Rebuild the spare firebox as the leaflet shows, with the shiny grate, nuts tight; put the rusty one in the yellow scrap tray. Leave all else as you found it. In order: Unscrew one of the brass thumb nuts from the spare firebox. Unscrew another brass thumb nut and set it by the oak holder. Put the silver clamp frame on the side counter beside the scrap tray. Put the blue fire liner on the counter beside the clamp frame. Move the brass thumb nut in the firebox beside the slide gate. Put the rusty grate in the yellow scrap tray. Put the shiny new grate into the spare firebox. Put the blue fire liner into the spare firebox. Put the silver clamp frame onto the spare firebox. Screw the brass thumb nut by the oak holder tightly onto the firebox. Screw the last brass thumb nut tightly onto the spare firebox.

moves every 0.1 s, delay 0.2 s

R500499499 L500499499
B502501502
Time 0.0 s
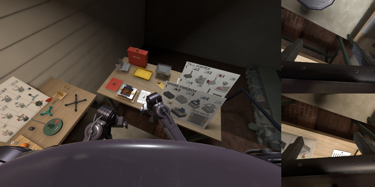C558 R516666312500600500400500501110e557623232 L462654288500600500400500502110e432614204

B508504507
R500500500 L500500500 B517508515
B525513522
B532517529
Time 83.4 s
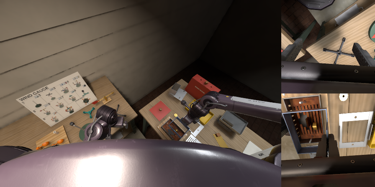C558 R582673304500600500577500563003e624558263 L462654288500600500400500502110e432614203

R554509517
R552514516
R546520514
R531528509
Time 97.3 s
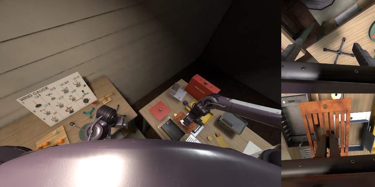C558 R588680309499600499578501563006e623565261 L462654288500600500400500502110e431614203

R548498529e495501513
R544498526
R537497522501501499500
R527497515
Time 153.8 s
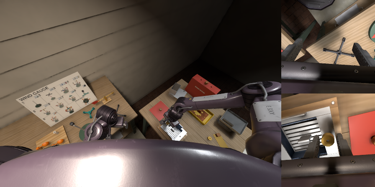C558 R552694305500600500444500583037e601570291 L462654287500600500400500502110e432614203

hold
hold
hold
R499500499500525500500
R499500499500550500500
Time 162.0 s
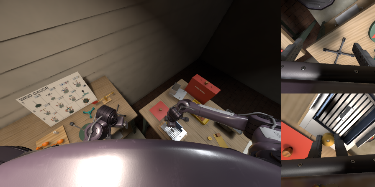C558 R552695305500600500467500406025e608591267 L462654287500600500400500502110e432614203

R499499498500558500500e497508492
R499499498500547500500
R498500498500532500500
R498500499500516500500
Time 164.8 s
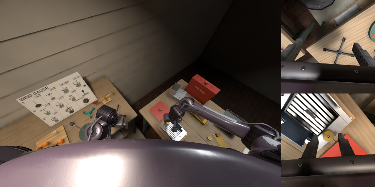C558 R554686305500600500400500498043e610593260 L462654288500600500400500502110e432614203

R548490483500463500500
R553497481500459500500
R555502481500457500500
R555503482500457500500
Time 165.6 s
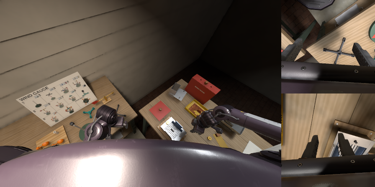C558 R598683290500600500465500406043e628563243 L462654288500600500400500502110e431614204

R555508481501457500500
R553512482501458500500
R544517485500462500500
R534521488500467500500
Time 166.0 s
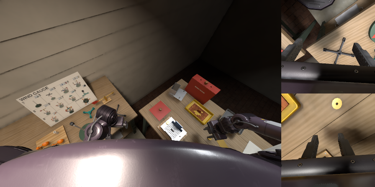C558 R622687283500600500528500404043e629556240 L462654288500600500400500502110e431614204

R519519492500476499500
R507514497501485499500
R500507499500493500500
hold
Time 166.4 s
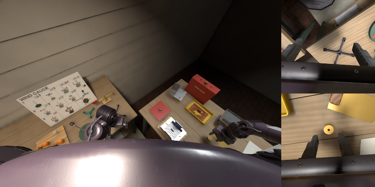C558 R632695279500600500562500421043e628561241 L461654288500600500400500502110e431614204

R499499499
hold
R500500499
R499504499
R498509499501500499500
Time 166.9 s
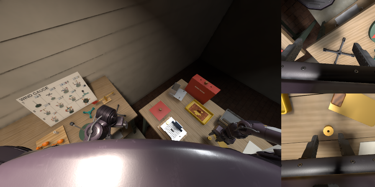C558 R632696279500600500563500422043e628562241 L462654288500600500400500502110e431614204

R499516498
R499521498
R499520499
R500515500500500500500
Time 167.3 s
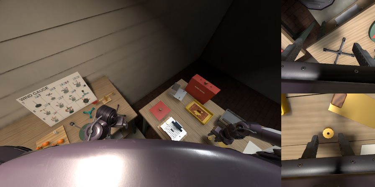C558 R632702279500600500563500422043e626568242 L462654288500600500400500502110e431614204

R500509500
R499505500
hold
hold
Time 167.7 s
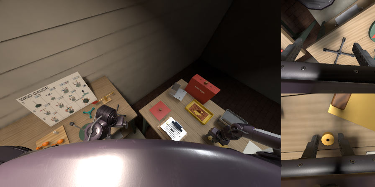C558 R632708279500600500563500422043e625573243 L461654288500600500400500502110e431614204

R499499499
hold
R499499499500500500473
hold
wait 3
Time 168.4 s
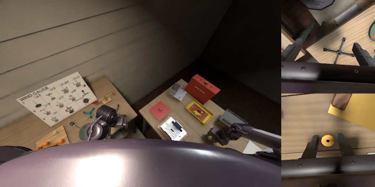C558 R632709279500600500563500422041e625573243 L462654288500600500400500502110e431614204

hold
hold
hold
R499493499500494500500
R497485499500485500500
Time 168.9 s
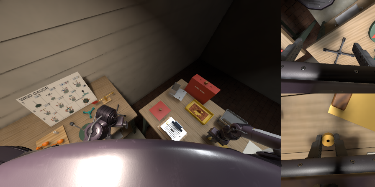C558 R632709279500600500563500422025e625573243 L462654288500600500400500502110e431614204

R490475500500473500500
R481469500500462500500
R468469499500453500500
R457473500500448500500
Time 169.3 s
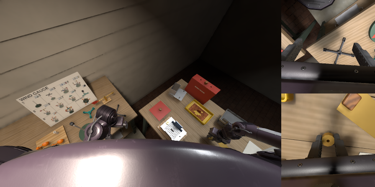C558 R628699279500600500588500452025e627564242 L461654288500600500400500502110e431614204

R451478500500447500500
R449481501500446501500
R449484501500446501500
R449486501500446500500
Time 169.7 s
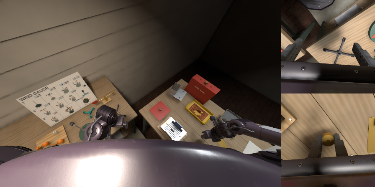C558 R608689280500600500595500531025e629558241 L462654288500600500400500502110e432614204

R448486501500446500500
R448486500500447500500e497512511
R452487500500450500500
R458488501500455500500
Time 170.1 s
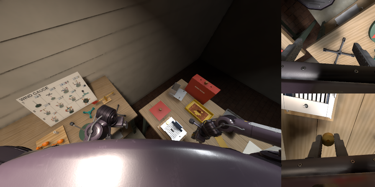C558 R586683280500600500542500591025e628562243 L462654288500600500400500502110e431614204

R469491499499468500500
R481494500500481500500
R491497499500491501500
hold
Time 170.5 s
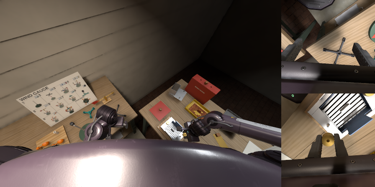C558 R572679281500600500493500600025e626568248 L462654288500600500400500502110e432614204

R499500499500500500500
hold
R499500499
R499505499
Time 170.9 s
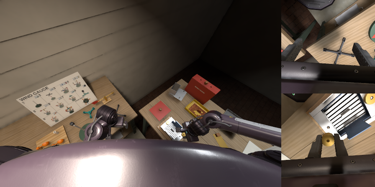C558 R571679281500600500490500600025e626568248 L462654288500600500400500502110e431614204

R499511499
R499518499
R499521499
R499518499
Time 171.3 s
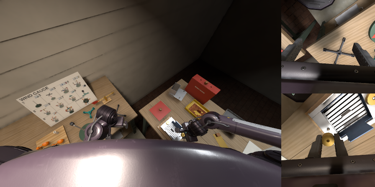C558 R572684281500600500490500600025e625571249 L462654288500600500400500502110e432614204

R499513499
R499511499
R499510499
R499508499
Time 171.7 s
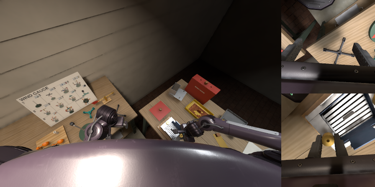C558 R571691281500600500490500600025e623575250 L462654288500600500400500502110e431614204

R499506499
hold
hold
R499501499500524500500
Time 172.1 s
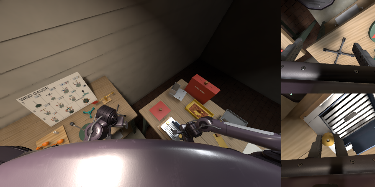C558 R571694281500600500490500600025e623576250 L462654288500600500400500502110e432614204

R499501499500550500500
R499501499500559499500
R499501499500559499500
R499501499500559500500
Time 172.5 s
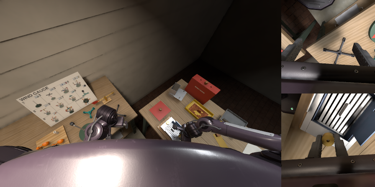C558 R571694281500600500547500588025e623577249 L462654288500600500400500502110e432614204

R499501499500560500500
R499501499500560500500
R499501499500560500500
R499501499500560500500
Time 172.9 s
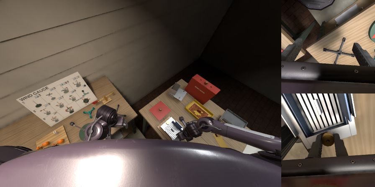C558 R572694281500600500598500519025e622578246 L462654288500600500400500502110e432614204

R499501499500560500500
R499501499500560500500e499503498
R499501499500560500500
R499501499500560500500
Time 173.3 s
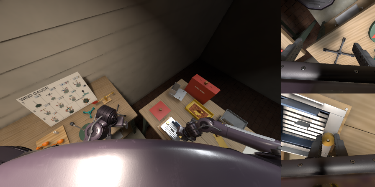C557 R572694281500600501576500435025e622580244 L462654288500600500400500502110e432614204

R499501499500560500500
R499501499500560500500
R499501499500560500500
R499501499500560500500
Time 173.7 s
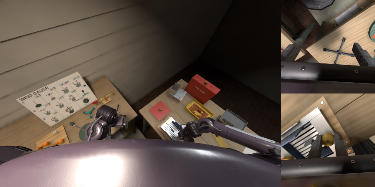C558 R572694281500600500496500400025e622581242 L462654288500600500400500502110e432614204

R499501499500560500500
R499501499500560500500
R499501499500560500500
R499501499500560500500
